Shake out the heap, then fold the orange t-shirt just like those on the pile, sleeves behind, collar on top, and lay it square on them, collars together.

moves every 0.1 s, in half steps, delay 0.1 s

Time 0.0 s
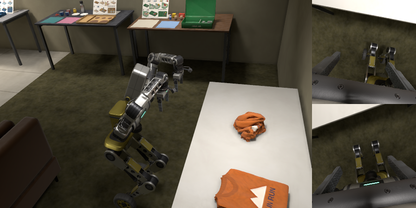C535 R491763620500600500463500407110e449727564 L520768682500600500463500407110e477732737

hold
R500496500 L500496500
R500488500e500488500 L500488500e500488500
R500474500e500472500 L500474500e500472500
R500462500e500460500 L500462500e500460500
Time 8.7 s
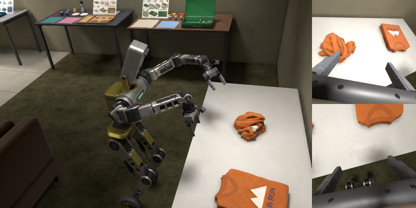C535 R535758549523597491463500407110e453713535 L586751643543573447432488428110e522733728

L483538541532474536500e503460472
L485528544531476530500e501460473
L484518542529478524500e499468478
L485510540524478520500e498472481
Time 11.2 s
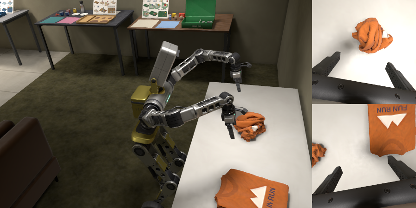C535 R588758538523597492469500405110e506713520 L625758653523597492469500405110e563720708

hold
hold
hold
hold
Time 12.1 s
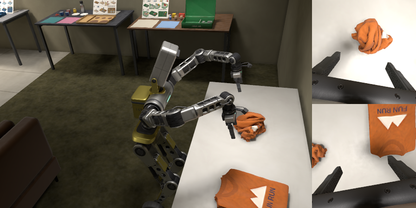C535 R587757539524597492469500405110e506713520 L624763649523597491463500407083e565723707

L499580439497530499500
L498580442497530499500e520528476
L498580442499530498500e518526472
L498580442498528496500e519530469
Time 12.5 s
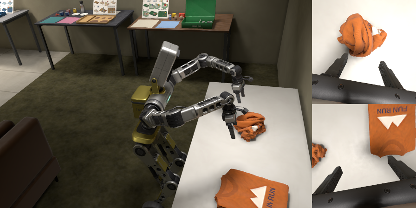C535 R587758539524597492469500405110e506713520 L624780636522596485443500418075e569729701

L498580442497528497500
L498580442497528499500
L498578442497530499500
L500578441499530498500
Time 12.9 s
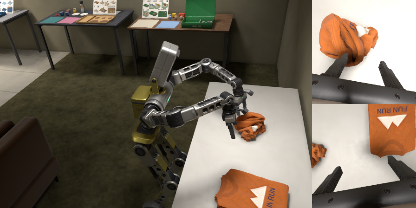C535 R587758539524597492469500405110e506713520 L623798623519596479427499432075e574738693

L499574445498526496500
L498546466499516498500e507522471
Le500500491
L500498500
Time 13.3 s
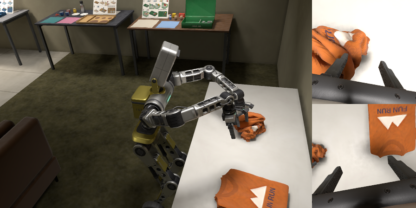C535 R587758539524597492469500405110e506713520 L623810614516596476417500444075e575743687

L500500500
L502504499
L503526492
L503548483
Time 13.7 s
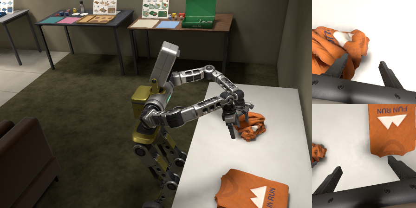C535 R587758539524597492469500405110e506713520 L623811614517596476417500444075e576745686

L503560481
L504560480
L504560480
L504560479497500499500
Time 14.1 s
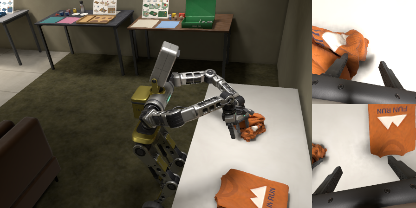C535 R587758539524597492469500405110e506713520 L624824610516596476417500444075e576753680

L504562479e496532471
L503558483
L501536488
hold
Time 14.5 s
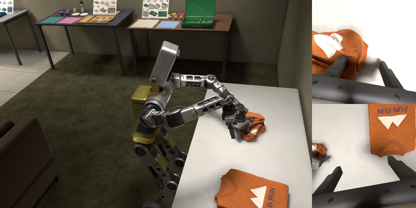C535 R586757539524597492469500405110e506713520 L625834606518595475417501444075e576758674

L497518499
hold
hold
L493526499499502507460
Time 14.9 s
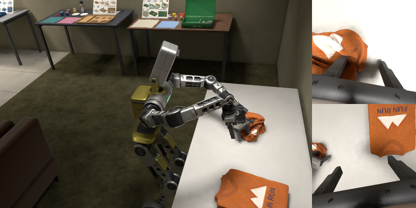C535 R586757539524597492469500405110e506713520 L626835606519595476418502443075e576758674

L490532498500504509460
L488532499499504512460
L484532498499502512463
hold
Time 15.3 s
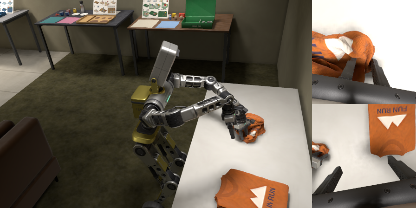C535 R586757539524597492469500405110e506713520 L626835605518595475417501444015e575759673

hold
hold
hold
hold
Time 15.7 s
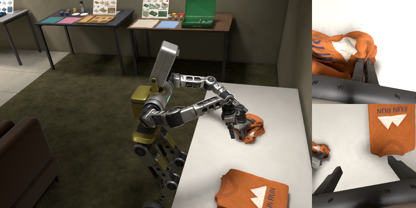C535 R586757539524597492469500405110e506713520 L626835605517595475417500444005e575759673

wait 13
L487524499
L488488503499498503500
L490446507496492500500
Re500502500 L496410511492490497500e505442544
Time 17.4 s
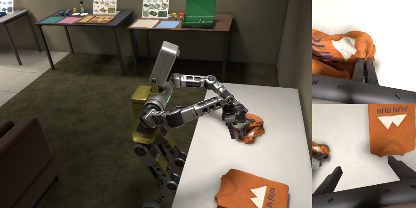C535 R587758538523597492469500405110e506713520 L625830606518595474418499442005e576755677

L498394510492490497500e501438541
L500394509494490496500e496444539
L500396509493490494500e494446536
L500396509491490495500e493448532
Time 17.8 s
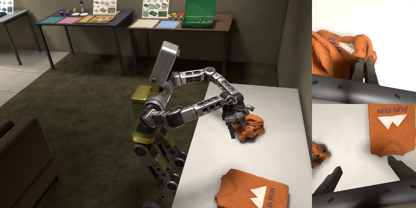C535 R587758539523597492469500405110e506713520 L624807608523593470423499436005e575743686

L500396509491490495500e489448529
L496400511491490491500
L495404513490490487500
L493406514487490486500
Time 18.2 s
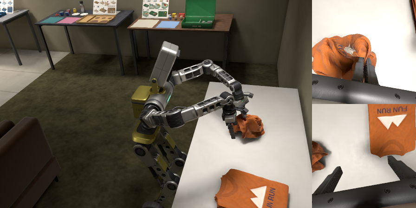C535 R587758539523597492469500405110e506713520 L624785610532588466428499431005e573733693

L493406514487490486500
L493406514487492486500e479462536
L493406514489492485500
L494406516489490485500
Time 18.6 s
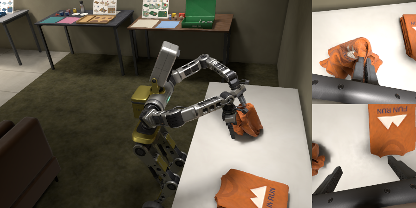C535 R587757539524597492469500405110e506713520 L622765614543581460432500427005e568725701

L494406516487490486500
L494406516487490486500
L494406516487490486500e478470519
L493404514489490485500e475468518
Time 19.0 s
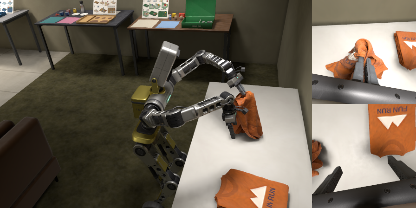C535 R587758539523597492469500405110e506713520 L621744617554572456438499422005e564719706

L491404515489490485500e478472514
L492404517486490484500e480474514
L494404516486490484500e479474512
L496400515488490483500e480472505
